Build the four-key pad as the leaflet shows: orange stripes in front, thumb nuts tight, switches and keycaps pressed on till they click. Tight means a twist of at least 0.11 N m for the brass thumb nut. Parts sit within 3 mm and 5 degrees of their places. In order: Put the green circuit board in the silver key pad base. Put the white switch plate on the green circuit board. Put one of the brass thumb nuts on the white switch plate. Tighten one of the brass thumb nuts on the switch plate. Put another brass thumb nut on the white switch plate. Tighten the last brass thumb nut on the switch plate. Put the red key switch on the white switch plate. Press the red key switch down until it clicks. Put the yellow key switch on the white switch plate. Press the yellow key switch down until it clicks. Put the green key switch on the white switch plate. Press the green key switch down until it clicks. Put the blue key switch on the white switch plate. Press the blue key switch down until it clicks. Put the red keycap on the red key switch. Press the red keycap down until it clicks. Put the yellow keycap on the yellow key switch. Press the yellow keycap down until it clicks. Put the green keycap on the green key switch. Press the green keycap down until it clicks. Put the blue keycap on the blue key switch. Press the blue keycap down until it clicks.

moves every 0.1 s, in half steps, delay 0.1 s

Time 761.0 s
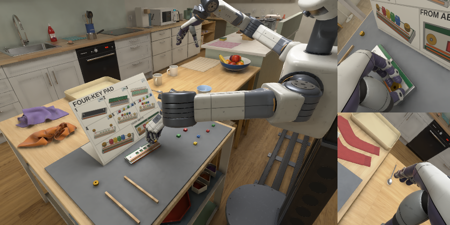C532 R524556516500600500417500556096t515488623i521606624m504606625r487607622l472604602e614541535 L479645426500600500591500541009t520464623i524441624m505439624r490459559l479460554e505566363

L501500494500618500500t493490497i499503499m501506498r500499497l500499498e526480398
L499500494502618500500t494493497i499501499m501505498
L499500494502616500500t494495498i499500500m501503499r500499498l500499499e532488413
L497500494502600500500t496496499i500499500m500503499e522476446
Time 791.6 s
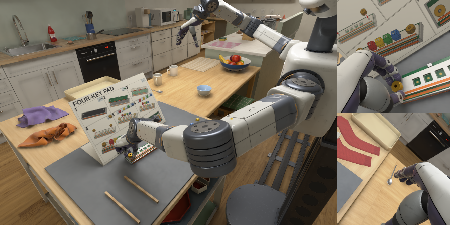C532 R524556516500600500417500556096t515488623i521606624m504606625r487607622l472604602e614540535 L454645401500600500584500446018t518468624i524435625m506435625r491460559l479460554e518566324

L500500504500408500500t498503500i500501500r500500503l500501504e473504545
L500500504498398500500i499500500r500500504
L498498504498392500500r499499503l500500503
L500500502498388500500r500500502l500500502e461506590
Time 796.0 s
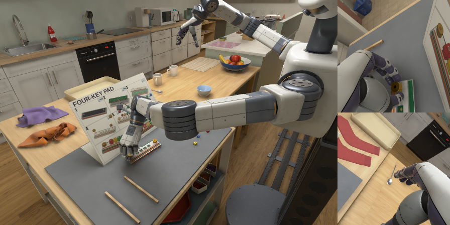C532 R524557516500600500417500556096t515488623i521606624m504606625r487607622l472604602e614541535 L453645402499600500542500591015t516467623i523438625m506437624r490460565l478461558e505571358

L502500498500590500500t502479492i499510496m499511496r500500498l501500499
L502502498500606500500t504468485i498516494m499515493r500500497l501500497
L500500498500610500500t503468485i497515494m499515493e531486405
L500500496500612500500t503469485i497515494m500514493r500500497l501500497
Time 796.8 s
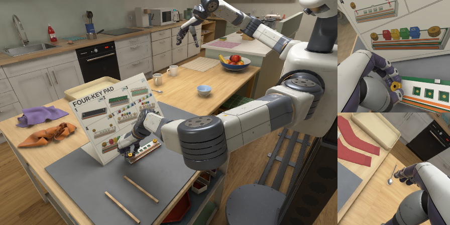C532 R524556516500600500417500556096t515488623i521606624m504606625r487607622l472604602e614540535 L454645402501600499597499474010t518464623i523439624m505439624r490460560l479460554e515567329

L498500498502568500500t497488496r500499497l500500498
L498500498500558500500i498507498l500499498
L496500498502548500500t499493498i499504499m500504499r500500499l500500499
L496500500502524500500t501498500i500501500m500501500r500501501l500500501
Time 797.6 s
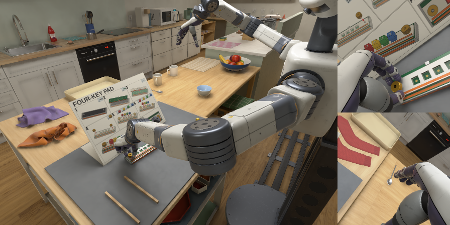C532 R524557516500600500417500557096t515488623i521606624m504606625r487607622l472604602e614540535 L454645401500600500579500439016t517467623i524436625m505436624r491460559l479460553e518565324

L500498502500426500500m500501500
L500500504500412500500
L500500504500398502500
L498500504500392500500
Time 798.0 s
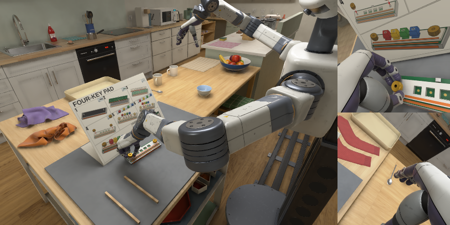C532 R524556516500600500417500556096t515488623i521606624m504606625r487607622l472604602e614540535 L454645402500600500599500490017t517468623i524435625m506436624r491460559l479460553e516567328

L498500502500388500500i500501500
L500502502498388500500e462510598
L500502502498386500500
L498500504498386498500t500500501m501499501r500500502l500501502
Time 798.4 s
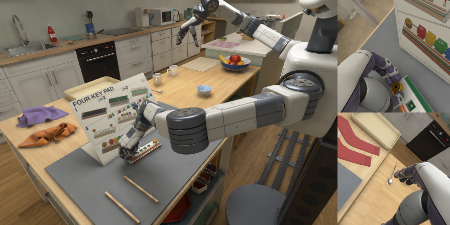C532 R524556516500600500417500556096t515488623i521606624m504606625r487607622l472604602e614540535 L454645402499600501578500563018t517469623i524436625m506436624r491460559l479460553e509569344

L500502502498416498500t499499500i499501500m501500500r499500507l500501506
L502502502498462498500t500484496i498508498m500507498r499499505l500500504
L502502498500520498500t502469487i497516494m499516493r500499501l500499500e502490486
L502500498500568498500t504462480i497520492m499520490r500500497l501499497
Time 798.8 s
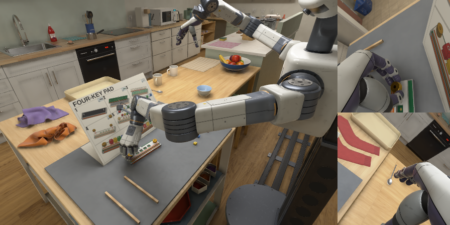C532 R524557516500600500417500556096t515488623i521606624m504606625r487607622l472604602e614540535 L453645403500600500542500591013t517466623i523438625m506437624r490460564l478461558e505573358

L502500496500596500500r500500497
L502498496500608500500t502465482i498519493m499519491r500500497l501499498
L502498496500614500500t500468484i498517494m498518492r500499497l500499498e534480401
L502500496500614500500t499472487i499514495m498515494l500500498
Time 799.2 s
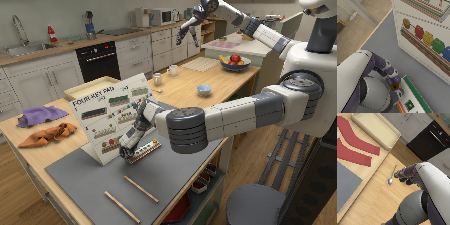C532 R524556516500600500417500556096t515488623i521606624m504606625r487607622l472604602e614540535 L454645402500600500589500545010t519464623i523441624m506439624r490460560l479460554e508570344

L502500496500612500500t497478491i499510497m500510496r500499497l500500498
L501500494500610500500t496486495i500506498m500507497l500499498e539492428
L501500494502600498500t495493497i499502499m501504498r500499498l500499498e526482451
L498500496502582500500t495497499i499501499m501503499
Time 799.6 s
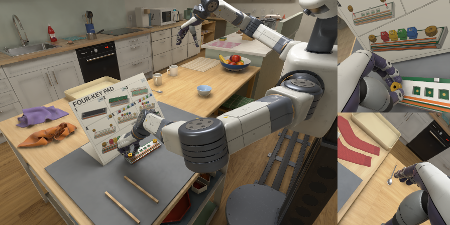C532 R524556516500600500417500556096t515488623i521606624m504606625r487607622l472604602e614541535 L454645402500600499595500469011t518465623i524440625m505438625r490459557l478459552e515567328

L498500496502566500500t495499499i499501499m501502499r499499499
L498500496502560500500t496496499m500504499r499499500l500500501
L496500496502542500500t498490497i499504499m500507497
L496500498502520502500t500482493i499508497m499511495
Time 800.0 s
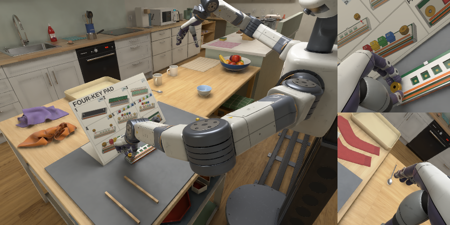C532 R524556516500600500417500556096t515488623i521606624m504606625r487607622l472604602e614540535 L454645402500600500571499430013t515467623i524439624m506437625r490458556l478459551e518565324

Lt501477491i498510497m499513495
Lt500478491m499512495l500500499
L496500498500500500500i498510497m500513495
Lt500480492i499509497m500512495r500499499
Lt499482493i499508497m500511495
Lt499488496i499505498m500507497
L496500498500496500500t500497499i499501499m500502499r500501500
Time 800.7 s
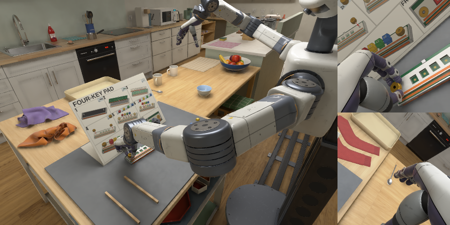C532 R524556516500600500417500556096t515488623i521606624m504606625r487607622l472604602e614540535 L454645402500600500568500427011t516465623i524441624m506438625r490457556l478458551e518566324

L496500498500486500500t500501500i499498500m500499500
L498500498500466500500t500503500i500497500m500497500
L498500498500448500500i500498500
L500500500500438500500
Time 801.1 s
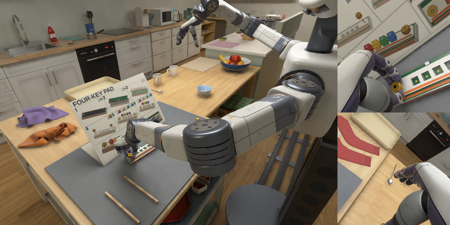C532 R524556516500600500417500556096t515488623i521606624m504606625r487607622l472604602e614540535 L454645402500600500579500438017t516468623i524437625m506435625r490458556l478458551e518566324

L500500502500424500500
L500500502500410500500
L500500502500398500500
L500500502500394500500i499501500e461504576
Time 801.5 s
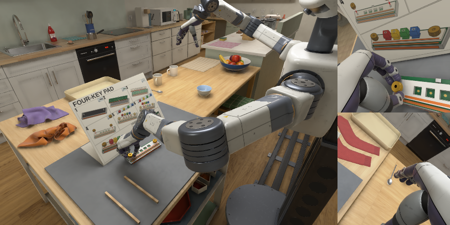C532 R524556516500600500417500556096t515488623i521606624m504606625r487607622l472604602e614540535 L454645402500600500599500490018t516469623i524437625m506435625r490458556l478458551e516567328

L498500504500388502500
L498500504498386500500i499501500
L500500504498386498500i500501500e468514603
L500502502498386498500t499501500i501499500m500501500r500501503l500501502
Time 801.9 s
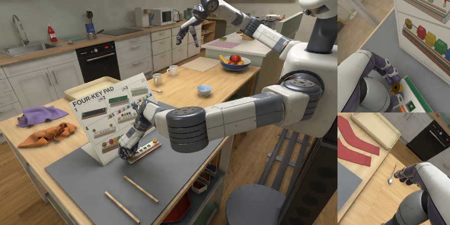C532 R524556516500600500417500556096t515488623i521606624m504606625r487607622l472604602e614541535 L454645402499600501578500563019t516470623i523437625m506434625r490458556l478458551e509569344

L500500502498416500500t500493499i500502500m500504499r500502509l501502508
L502502502500462498500t502477492i499510497m499512496r500501507l501502506
L502500500500520498500t504463482i497519493m499518491r500500501l501500502
L502500498500568500500t505463480i497520492m499519491l501499498e508482449
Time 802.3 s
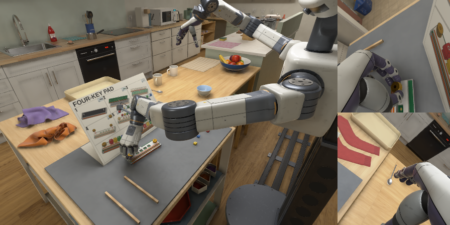C532 R524557516500600500417500556096t515488623i521606624m504606625r487607622l472604602e614540535 L454645403500600500543500591012t516465623i523439625m506438624r490459563l478461557e505572358

L500500496500596500500t504464481i497520491
L500500496500608500500t503466483i498520492m500516493r500499497l501499498
L500500496500614500500t500470485i498517493m501513493l500499498e533486403
L500500496500614500500t498475489i497512496m501510496r500499497
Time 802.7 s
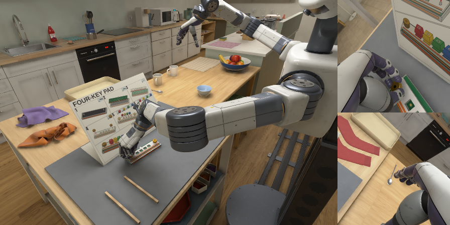C532 R524556516500600500417500556096t515488623i521606624m504606625r487607622l472604602e614541535 L454645402500600500589500545008t519464623i525441624m505440624r490459560l479459554e508569344

L500500496502612498500t496482493i496507497m501507497r500499497l500500498
L498500496502610500500t495488496i498505498m501504498l500499498e536490432
L498500496502600500500t494495498i499503499m501502499r500499498
L498500496502580500500t495497499i499502500m501502500
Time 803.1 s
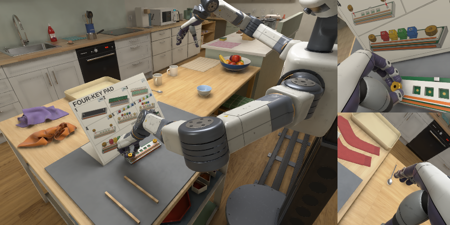C532 R524556516500600500417500556096t515488623i521606624m504606625r487607622l472604602e614540535 L454645402500600500595499469011t517465623i524440624m506438624r490458557l478458552e516567328

L498502498502566500500
L496500498502560500500t499493498i499504499m500505498
Re500500498 L496500498502542502500t500496499i500502499m500503499e500492500
L496500498502514502500t501500500i500499500m500500499
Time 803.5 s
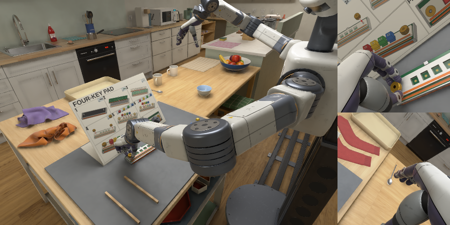C532 R524556516500600500417500556096t515488623i521606624m504606625r487607622l472604602e614540535 L454645402501600500572499430012t515466623i524440625m506437625r490457556l478458551e518566324

L498500498500482500500t500502500i500497500m500497500e500502498
Re498502500 L498502500500458500500i500497500e502516496
L500502500500444500500
L500500500500434500500m500501500
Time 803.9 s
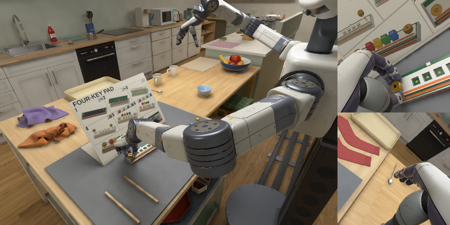C532 R524556516500600500417500556096t515488623i521606624m504606625r487607622l472604602e614541535 L454645401500600500582500443017t516468623i524436625m506435625r490457556l478458551e518566324

L500498502500420500500m500501500
L500500504500408500500
L500500504500396500500e464508566
L498500504500390500500
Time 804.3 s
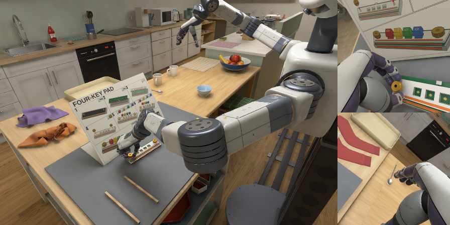C532 R524556516500600500417500556096t515488623i521606624m504606625r487607622l472604602e614540535 L454645402500600500600500497017t516468623i524436625m506436625r490457556l478458551e515568329

L498500504498386500500
L500500504498388500500e464514601
L500500504498388500500
L500500502498396500500t500503501i500503501m500503501r500503510l501503509e479514590
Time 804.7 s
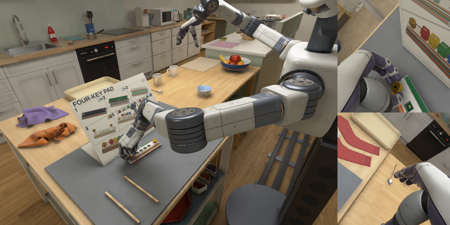C532 R524556516500600500417500556096t515488623i521606624m504606625r487607622l472604602e614540535 L454645402499600501573500569018t515469624i524436625m506436625r490457556l478458551e508571346

L502502500498434498500t501492498i499503499m500504499r500503509l501503508
L500500500500484498500t502476491i498511496m500511495r500501505l501502504
L500500500500540498500t505462482i497518493m499518491r500499498l500500498
L500500498500580500500t503471487i498514495m499515493r500500497l501500497
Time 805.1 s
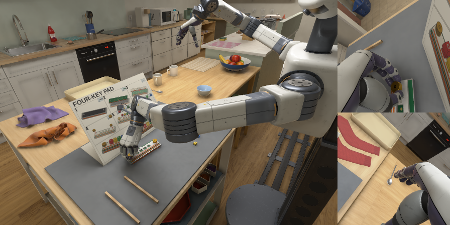C532 R524557516500600500417500556096t515488623i521606624m504606625r487607622l472604602e614541535 L454645402500600500545500589012t516466623i524439624m506438624r490460564l479461558e506573357

L502498496500602500500t503468485i497515494m500516492r500500497l501499498e522480412
L500498496500612500500t502471487i497513495m501514494r500500497l501499498
L500498496500614500500t501475489i498511496m501511495l500500498
L500498496500614500500t501480492i498508497m500508496r500499497l500500498e538486412
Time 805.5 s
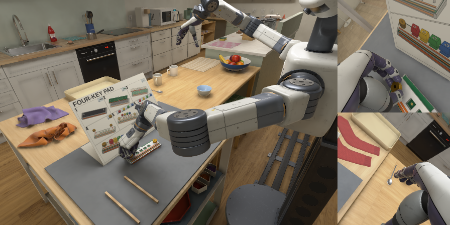C532 R524556516500600500417500556096t515488623i521606624m504606625r487607622l472604602e614540535 L454645402500600500593500537011t516465623i524440624m506439624r490459560l479460554e509570342

L500500496502610500500t500486495i499505499m500506498l500500498
L500500498502608500500t499491497i499502499m500503498r500499498l500499498e531484441
L498500496502592500500t499494498i499501499m500503499r499499498
L498500498502574500500t498495499i499502499l500499499
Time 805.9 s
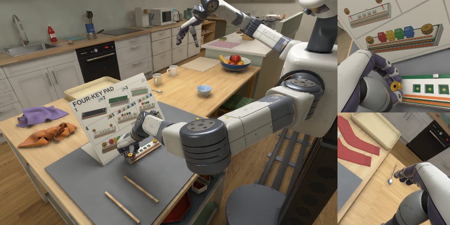C532 R524556516500600500417500556096t515488623i521606624m504606625r487607622l472604602e614541535 L454645402500600499593500463013t516466623i524439625m506437625r490458557l479459552e516567327

L498500498502564500500t499491497i499505499m500506498r499499499l500499499
L498500500502554500500t500482493i498510497m500510496r500499500l500499500
L498498500502534500500t501478491i498512496m499512495
Li498511496r500499500
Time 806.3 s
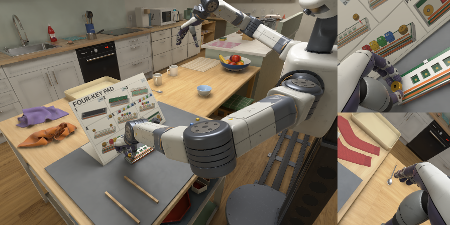C532 R524556516500600500417500556096t515488623i521606624m504606625r487607622l472604602e614541535 L454645401500600500570500429012t516466623i524439625m506438625r490457556l478458551e518566324

hold
Lt500480492l500500499
Lt499488496i499507498m501506498r500500499
L498500500500498500500t500494498i500503499m501503499
L498500500500494500500t500500499i500499500m499500500r500500501l500500501
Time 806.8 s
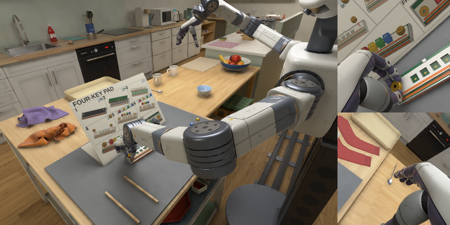C532 R524556516500600500417500556096t515488623i521606624m504606625r487607622l472604602e614541535 L454645401500600500568500427012t516465623i524439625m505439624r490457556l478458551e518567324

L500500500500478500500t500502500i500497500m499498500r500500501
L502500500498458500500m499497500
L502500500498442500500
L500500502500432500500
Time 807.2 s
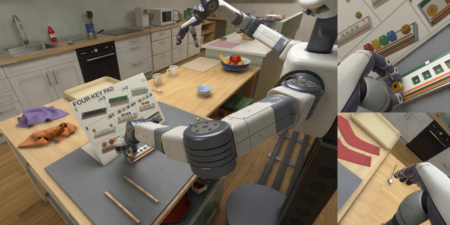C532 R524556516500600500417500556096t515488623i521606624m504606625r487607622l472604602e614541535 L454645401500600500578500438017t516468623i524436625m505437625r490457557l478458552e518566324

L500500502500418500500
L500500504500406502500m500501500
L500500504500396502500t500502500m501500500r500501502l500500501e464506566
L500500504500390500500
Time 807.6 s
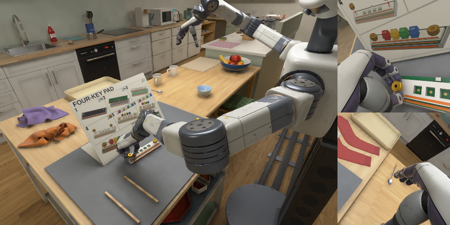C532 R524556516500600500417500556096t515488623i521606624m504606625r487607622l472604602e614541535 L454645402500600500599500488018t516468624i524435625m505436625r490457557l478458552e515568329

L498500502500388500500l500500501e461506592
L500502502498386498500t500501500r500500502l501500501
L500502502498388498500i500499500m500499500l502503503
L502502502498394498500t499497501i500503501m501503501r500502507l501503507e479518592
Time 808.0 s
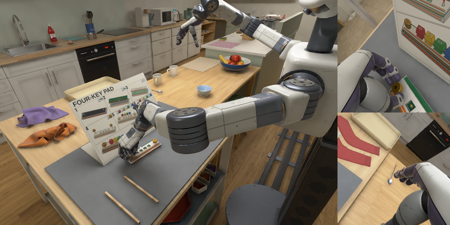C532 R524556516500600500417500556096t515488623i521606624m504606625r487607622l472604602e614540535 L453645402499600501579500561020t516470624i524435625m506436625r490458559l477458553e508569346

L502502502498434498500t500492499i499503500m501504499r500502505l501502505
L502500502498484498500t499498500i500503500m501503500r500501505l500500504
L502500498500540500500t501491498i499504499m500505498r500500501l500499500
L502500498500580500500t501484494i499508497m499509496r500500497l500500497
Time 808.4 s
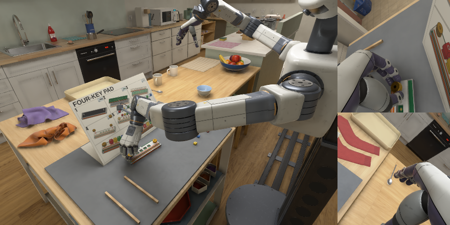C532 R524557516500600500417500557096t515488623i521606624m504606625r487607622l472604602e614541535 L454645402500600500542500591015t515467624i524437625m507437625r490460565l479461559e505572358

L502500498500604500500t502480493i498510497m499510496r500500497l501500497e522482412
L500500498500610498500t501479492i498511496m499511495r500500497l501499497
L500500498500614500500t501480493m500510496r500500497l501499498
L500500496502614500500t500481493i499509497l501499498e539486410
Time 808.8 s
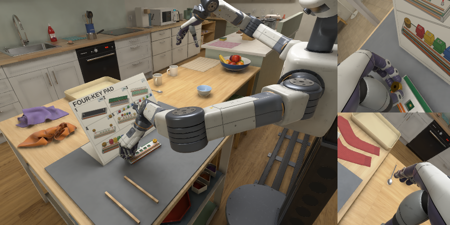C532 R524556516500600500417500556096t515488623i521606624m504606625r487607622l472604602e614540535 L454645402500600500588500547012t516466624i523439625m506439625r490460563l479460556e509569342

L500498496502610500500t500483494i499508498m500508497r500500497l500500498
L500498496502608500500t499486495i499506498m500507497r500499497l500500498
L500500498500592500500t499488496i499505498m500506498l500500498e523488460
L500500498502574500500t499491497i499504498m500505498r500499498l500499498
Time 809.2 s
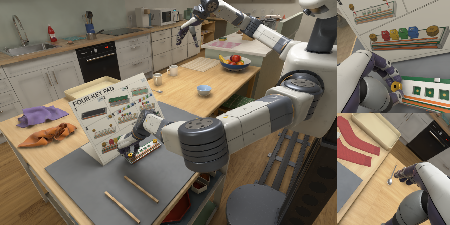C532 R524556516500600500417500556096t515488623i521606624m504606625r487607622l472604602e614541535 L454645402500600499596499471012t516466624i524439625m506439625r490460559l479460554e516567327

L498500498502562500500t498492498i499504499r500499498
L498500498502552500500t499495499i499503500m500504499
L498498498502530500500t500498500i500501500m500501500r500500501l500501500
L498500500500502500500t500501500i500499500m500499500l500501501
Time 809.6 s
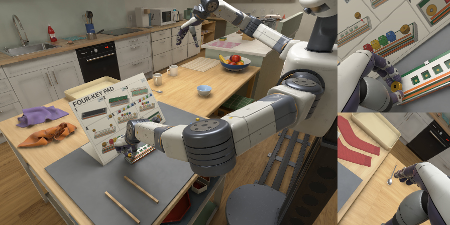C532 R524556516500600500417500556096t515488623i521606624m504606625r487607622l472604602e614540535 L454645402500600500572500431013t516466624i524438625m506438625r490458557l478459552e518566324

L500502500500472500500t500503500i500497500m500497500
L500500500500450500500
L500500500500440500500
L500500502500428500500
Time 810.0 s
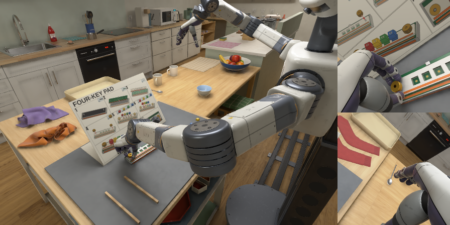C532 R524556516500600500417500556096t515488623i521606624m504606625r487607622l472604602e614540535 L454645401500600500581500441018t516469624i524435625m506436626r490459558l478460553e518566324

L500500504500414500500
L500500504500402500500e470504553
L500498504500392500500t500501500m500499500r500500502l501501502
L498500502498388500500t500502500l501501504
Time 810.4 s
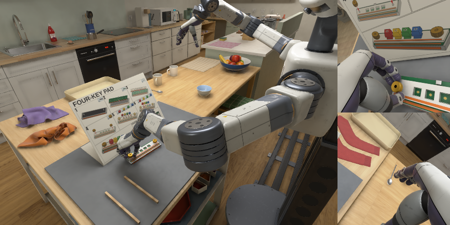C532 R524556516500600500417500556096t515488623i521606624m504606625r487607622l472604602e614540535 L454645402500600501600500495020t516470624i524435625m506435626r490459558l478460553e514567330

L500500502498386500500r500503504l500501503e463510594
L500502502498388500500r500502503l500500502
L500500504498388500500t499501500i500499500r500501503l500500502e474514600
L502502502498408498500t500497499i500502499m501502499r500499504l501500503
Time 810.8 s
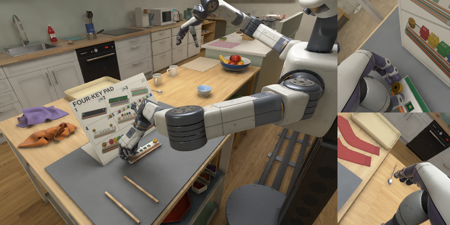C532 R524556516500600500417500556096t515488623i521606624m504606625r487607622l472604602e614540535 L453645402499600501574500568022t516471624i524435625m506434626r490461562l478461556e507569348

L502500502t501484496i499508498m500508497r500499501l500500501
L502500500500508498500t500496499i500502499m500503499r500499502l500500502
L502500498500558498500t501483494i499508497m500509496r499499499l500500499
L502500496500592500500t503469485i498515494m499516492r500500497l501499498e515480427
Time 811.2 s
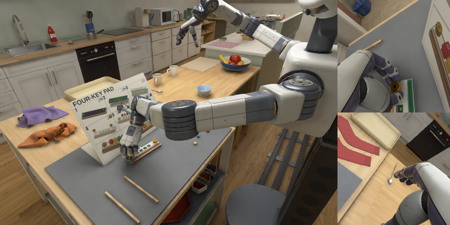C532 R524557516500600500417500556096t515488623i521606624m504606625r487607622l472604602e614540535 L454645403500600500545500589014t516466623i523438625m506437625r491460565l479461558e505571357

L500498498500606500500t504462480i497519493m499518491
L500498498500612500500r500500497l501499497
L500498496500614500500i497519493m500517492r500500497e537486406
L501498494502614500500t502467483i497516494m501516493l500500498
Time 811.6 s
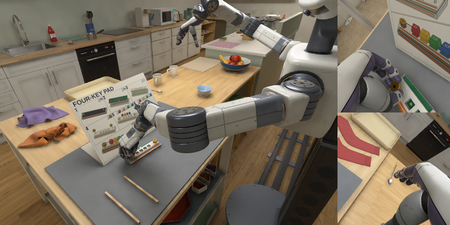C532 R524556516500600500417500556096t515488623i521606624m504606625r487607622l472604602e614541535 L454645402500600500592500540009t518464623i523440624m504439623r490460562l479460556e510568341

L498498496502612500500t499472487i497514495m501513495r500500497l500500498
L498500496502602500500t497479491i497510496m501510496l500500498e528488449
L498500498502582500500t496487495i499507497m501506497r500499497l500499498
L498500498502566500500t495493497i499504498m501504498l500499498
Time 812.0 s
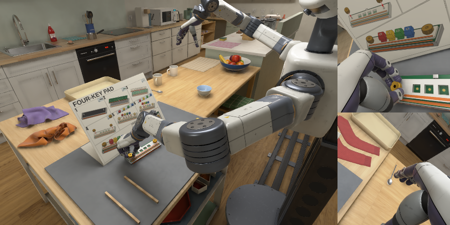C532 R524556516500600500417500556096t515488623i521606624m504606625r487607622l472604602e614540535 L454645402501600500593499464009t519464623i524439625m505439624r490460559l479460553e516566326

L496500498502560500500t495495498i499503499m501503499
L496500498502546500500t496494498m501505498r499499499l500499499
L496498498502524502500t498487496i499506498m501507497r499498500
L498498498500508500500t500478491i498511496m500511495
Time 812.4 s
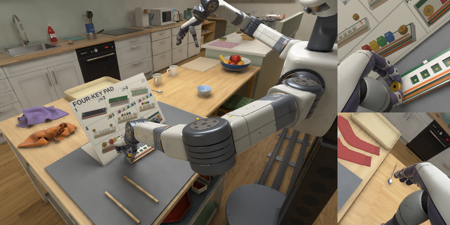C532 R524556516500600500417500556096t515488623i521606624m504606625r487607622l472604602e614540535 L454645402500600500571500429012t516466623i524439624m506438624r490459557l478459551e518565325

L498500500t500476490i498512496m499512495r500499500
hold
Lt500482493i498508497m500509496
L496500500500496500500t500493498i499502499m501503499
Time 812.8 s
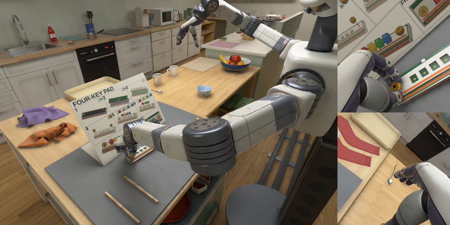C532 R524556516500600500417500556096t515488623i521606624m504606625r487607622l472604602e614540535 L454645402500600500568500426010t515465623i524440624m505438624r490457556l478458551e518565325

L496500500500490500500t500501500i500498500m501499500
L498500500500472500500t500502500i500497500m500497500
Re500500498 L500500500500452500500e502512498
L500500500500442500500
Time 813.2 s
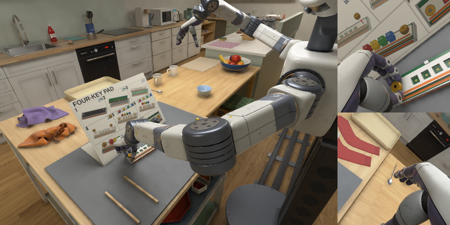C532 R524556516500600500417500556096t515488623i521606624m504606625r487607622l472604602e614540535 L454645401500600500577500436016t516468623i524437624m506436624r490457556l478458551e518565325

L500500500500432500500
L500500502500418500500
L500500504500404502500i500501500m500501500
L500500504500396502500e464502566
